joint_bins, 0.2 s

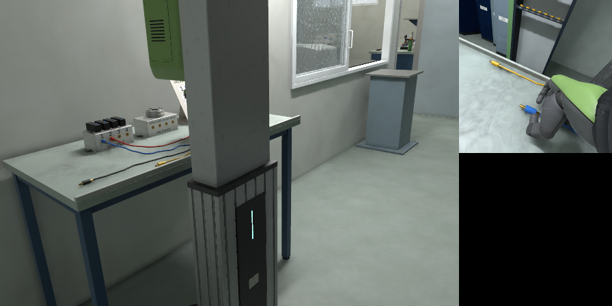R joints 28 30 51 -112 161, 392 -514 877, 2 -28 -96, -100 -3 -1, 14, tips 17 26 106, 17 67 108, 6 44 74, -10 40 66. Torso joints 827. Base. Camera -743 734 1343, 62 -71 -32, -76 -65 -4

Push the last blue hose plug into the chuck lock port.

128 128 124 134 127 38 128 128 128 128 128 128 128 128 128 128 128 128 128 128 128 128
